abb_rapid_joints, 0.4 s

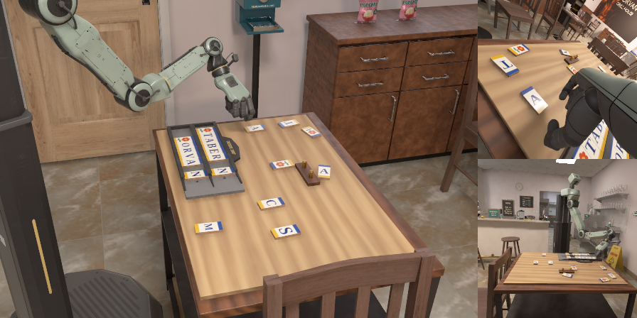R joints -4 29 78 -40 -105 88, 671 -89 71, 6 -2 -100, -6 -100 1, 31, tips 21 21 131, 21 91 133, 8 52 89, -14 49 79. Torso joints 658. Base. Camera -478 -1356 944, 57 63 -52, 75 -67 1
MoveAbsJ [-4.0,28.7,78.2,-39.5,-104.8,87.6], vmax, fine, tool0;
g_MoveTo 31.3;
Set_thumb [21.3,21.3,130.9];
Set_index [21.3,91.1,132.7];
Set_middle [8.1,52.4,89.4];
Set_ring [-13.6,48.8,79.3];
Set_torso [657.8];
Set_base [0.0,0.0,0.0];

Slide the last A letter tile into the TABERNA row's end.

MoveAbsJ [-1.9,39.9,56.1,-37.8,-103.5,105.7], vmax, fine, tool0;
Set_thumb [21.4,21.3,130.9];
Set_index [20.8,90.9,132.6];
Set_middle [8.1,52.1,89.1];
Set_ring [-13.6,49.2,78.7];
